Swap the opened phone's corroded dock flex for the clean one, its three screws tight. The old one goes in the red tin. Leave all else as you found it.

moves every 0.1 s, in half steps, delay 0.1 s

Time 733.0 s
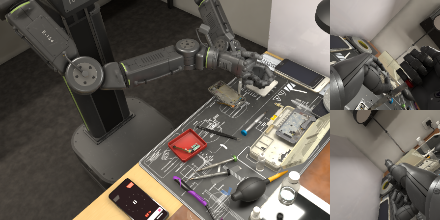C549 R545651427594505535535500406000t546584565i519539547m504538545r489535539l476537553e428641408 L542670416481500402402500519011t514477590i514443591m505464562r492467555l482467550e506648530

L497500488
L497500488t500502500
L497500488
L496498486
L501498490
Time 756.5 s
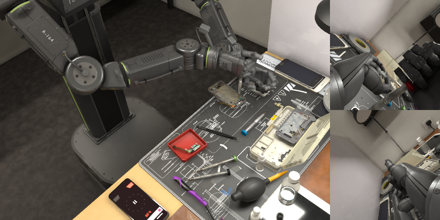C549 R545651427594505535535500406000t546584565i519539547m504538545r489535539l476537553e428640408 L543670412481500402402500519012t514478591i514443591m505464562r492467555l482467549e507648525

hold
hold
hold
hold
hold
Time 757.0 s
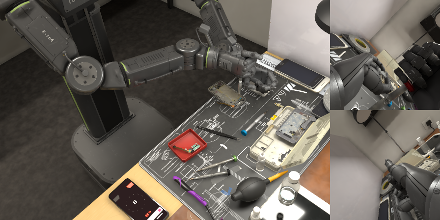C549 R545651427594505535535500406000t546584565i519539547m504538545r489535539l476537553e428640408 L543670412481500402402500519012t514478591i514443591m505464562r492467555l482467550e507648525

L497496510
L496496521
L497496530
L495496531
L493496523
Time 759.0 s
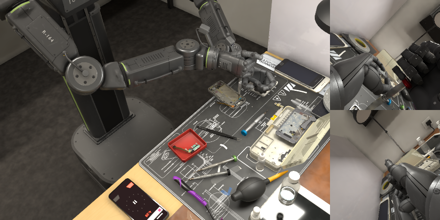C549 R545651427594505535535500406000t546584565i519539547m504538545r489535539l476537553e428640408 L543670412480500402402500520013t514479590i514443591m505464562r492467555l482467550e506648526

hold
hold
hold
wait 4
R496500498 L497498510
L497498523
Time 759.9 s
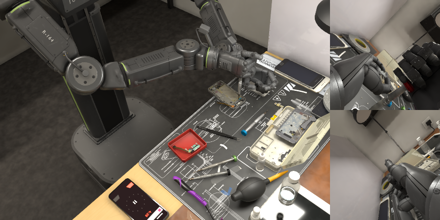C549 R545651427594505535535500406000t546584565i519539547m504538545r489535539l476537553e428640408 L543670412481500402402500519012t514478591i514443591m505464562r492467555l482467550e506648525

L497496530
L495496531
L495496523
L491498511
L490498501
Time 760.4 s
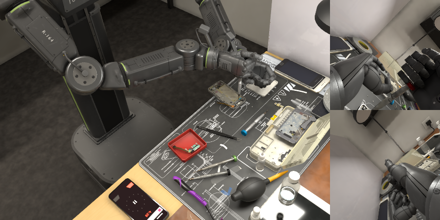C549 R545651427594505535535500406000t546584565i519539547m504538545r489535539l476537553e428640408 L543670417481500402402500519012t514478591i514443591m505464562r492467555l482467550e507647530

L491498493
L495498489
L496498486
L496500486e504500485
L494500487e504500485
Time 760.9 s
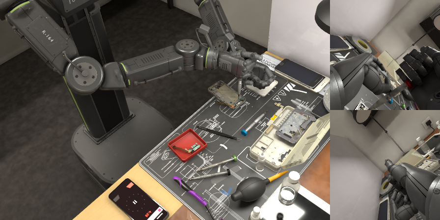C549 R545651427594505535535500406000t546584565i519539547m504538545r489535539l476537553e428640408 L542670415481500402402500519011t514478591i514443591m505464562r492467555l482467550e506648529

L495500489
L497498488t500501500
L497498488
L497498488
L501500490
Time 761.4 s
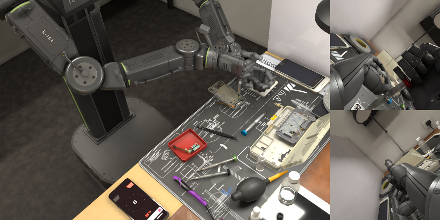C549 R545651427594505535535500406000t546584565i519539547m504538545r489535539l476537553e428640408 L542670413481500402402500519011t514478591i514443591m505464562r492467555l482467550e506648527

L505498493
L508498497
hold
L502496500
hold
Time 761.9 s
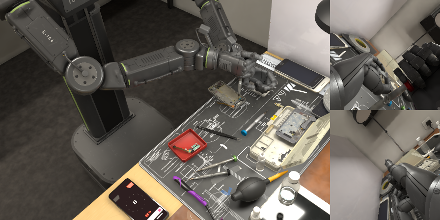C549 R545651427594505535535500406000t546584565i519539547m504538545r489535539l476537553e428640408 L543670412481500402402500519012t514478591i514443591m505464562r492467555l482467550e507648525

hold
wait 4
L497498510
L496498521
L497498529
L495498531
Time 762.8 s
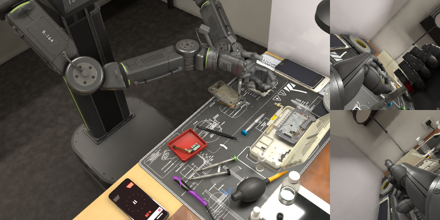C549 R545651427594505535535500406000t546584565i519539547m504538545r489535539l476537553e428640408 L543670413481500402402500519012t514478591i514443591m505464562r492467555l482467550e507647527

L493498523
L489498511
L490498501
L493498493
L495498489
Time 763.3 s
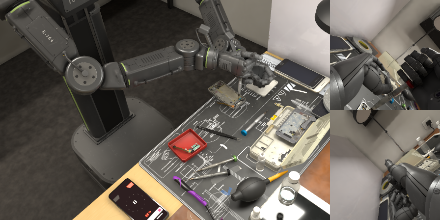C549 R545651427594505535535500406000t546584565i519539547m504538545r489535539l476537553e428640408 L542670417481500402402500519012t514478591i514443591m505464562r492467555l482467549e507647531

L494498487
L494500487
L494500487
L494500487
L494498487
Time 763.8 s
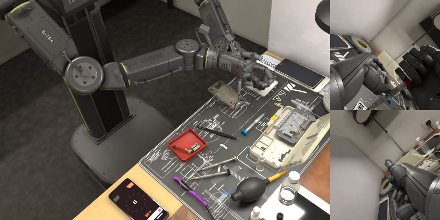C549 R545651427594505534535500406000t546584565i519539547m504538545r489535539l476537553e428640408 L542670415480500402402500520011t514477590i514443591m505464562r492467555l482467550e506648528

L496498486
L497498488
L501500490t500502500
L506500495
L507498507
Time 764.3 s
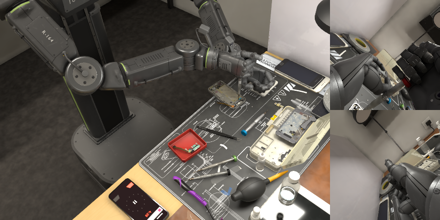C549 R545651427594505534535500406000t546584565i519539547m504538545r489535539l476537553e428640408 L542670412480500402402500520011t514478590i514443591m505464562r492467555l482467550e506648526

L506496521
L503496530t500499500
L497496530
L493496523
L489496511
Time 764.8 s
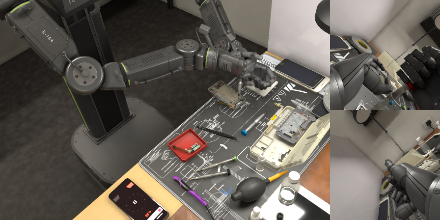C549 R545651427594505535535500406000t546584565i519539547m504538545r489535539l476537553e428640408 L543670416481500402402500519012t514478590i514443591m505464562r492467555l482467550e507647529

L492498501
L493498493
L495500489
L494500487
L494500487
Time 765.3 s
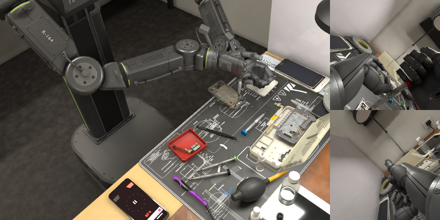C549 R545651427594505535535500406000t546584565i519539547m504538545r489535539l476537553e428640408 L542670416481500402402500519011t514477590i514443591m505464562r492467555l482467550e506647530

L494498487t500502500
L496498486t500502501
L496498486
L496500486t500503501
L497500488
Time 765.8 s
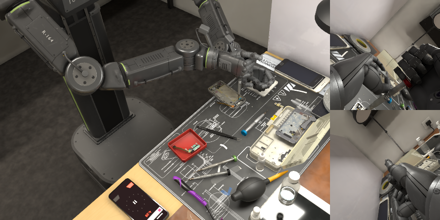C549 R545651427594505534535500406000t546584565i519539547m504538545r489535539l476537553e428640408 L542670413480500402402500520011t514477590i514443591m505464562r492467555l482467550e506648527

L501498490
L505498493
L508498497
L506498499t500499500
hold
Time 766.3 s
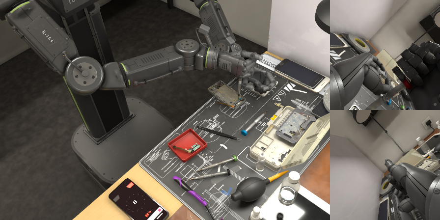C549 R545651427594505535535500406000t546584565i519539547m504538545r489535539l476537553e428640408 L543670411480500402402500520013t514479591i514443591m505464562r492467555l482467550e506648525

hold
hold
hold
hold
hold
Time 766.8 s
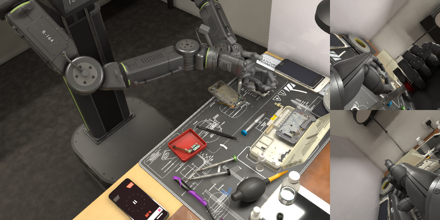C549 R545651427594505535535500406000t546584565i519539547m504538545r489535539l476537553e428640408 L543670411481500402402500519012t514478591i514443591m505464562r492467555l482467550e507648525

hold
L502496520
L507496540500498498500
L507496560500492498500
L498496567500484500500e480502555
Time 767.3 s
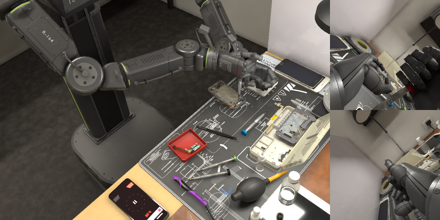C549 R545651427594505535535500406000t546584565i519539547m504538545r489535539l476537553e428640408 L544670415481500402402500519012t514478591i514443591m505464562r492467555l482467549e507647528

L479498559500480500500e460516551
L457498545500478500500
L441498527498478498500
L433498512498476500500
L441498495500476500500
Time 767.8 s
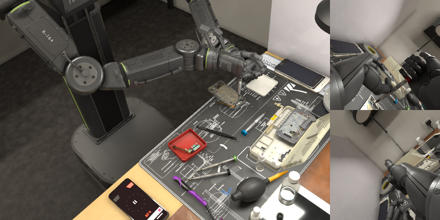C549 R545651427594505535535500406000t546584565i519539547m504538545r489535539l476537553e428640408 L538669426496500400400500504012t514478591i514443591m505464562r492467555l482467550e498651538

L456498481500478500500
L475498473500482500500
R498500500 L487498471500488500500
L495498476
L500498484
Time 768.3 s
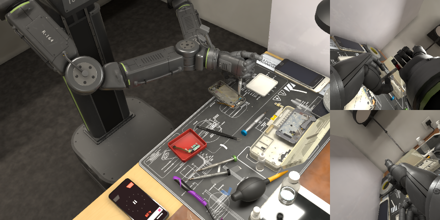C549 R545651427594505535535500406000t546584565i519539547m504538545r489535539l476537553e428640408 L532669421510500400400500490012t514478591i514443591m505464562r492467555l482467550e489657534

hold
hold
hold
hold
Lt500495499i500505500
hold
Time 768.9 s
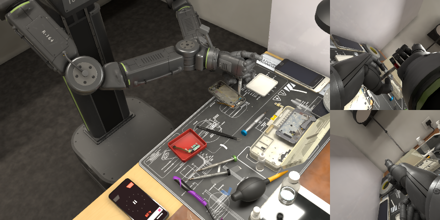C549 R545651427594505535535500406000t546584565i519539547m504538545r489535539l476537553e428640408 L532669420510500401401500490012t514478591i514443591m505464562r492467555l482467550e489657532

Lt500496500
L498500500t500498500i500505500
Li500505500
Lt500498500
Lt500498500i501505500
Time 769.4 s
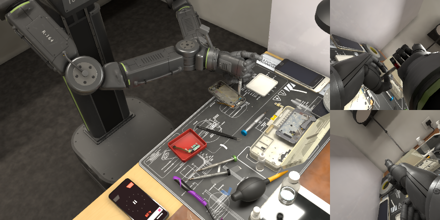C549 R545651427594505535535500406000t546584565i519539547m504538545r489535539l476537553e428640408 L532670420510500401401500490003t514473590i515451592m505464562r492467555l482467550e489657532

Lt500497500i501505500
Lt500496500i501505500
Lt500499499i500501499
Lt500497498i500503497m500500499r500499499l500500499
Lt501494496i501505495m500500497r500500497l501500498
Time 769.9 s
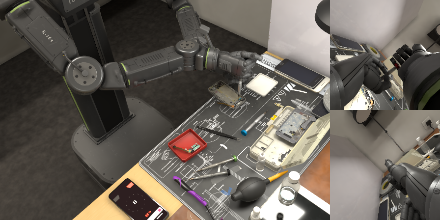C549 R545651427594505535535500406000t546584565i519539547m504538545r489535539l476537553e428640408 L532670420510500401401500490000t514472591i516454592m505464562r492467555l482467549e489657532

hold
Lt501493497i501507497m500500497r500500498l501500498
Lm500500497r500500498l500500498
Lr500500498
Lm500500497r500500498l500500498
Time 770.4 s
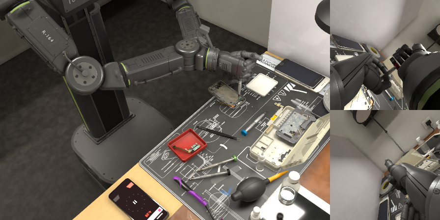C549 R545651427594505535535500406000t546584565i519539547m504538545r489535539l476537553e428640408 L532670420510500401401500490000t515471590i516455592m506464558r492466552l482467547e489658532

L498500498r500500498
hold
Lm500500498r500500498l500499498
hold
hold
hold
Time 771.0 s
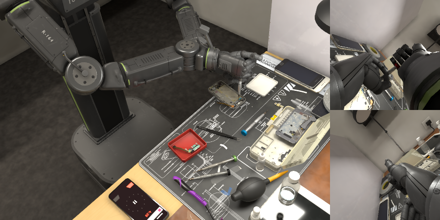C549 R545651427594505535535500406000t546584565i519539547m504538545r489535539l476537553e428640408 L532670420510500401401500490000t515471590i516455592m506464554r492467549l482466544e489658531

L498500498m500499499r499499499l500499499
hold
hold
hold
Li501506496r500499500
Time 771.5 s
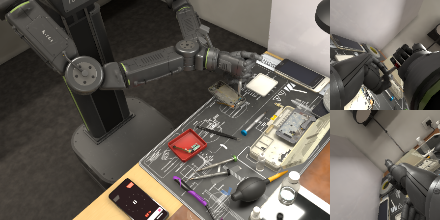C549 R545651427594505535535500406000t546584565i519539547m504538545r489535539l476537553e428640408 L532670420510500401401500490000t515471590i516455592m506463553r491466548l482465543e489658531

hold
hold
L498500498498514500500
L498500498498528500500
L500500498500540498500
